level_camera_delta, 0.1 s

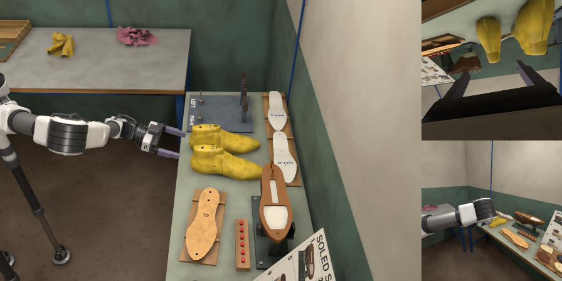R -108 927 1011, 96 24 -14, 15 0 99, 102. Base. Camera 1041, 0 67 74, 100 0 0

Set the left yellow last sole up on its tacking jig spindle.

R521538502499499500487
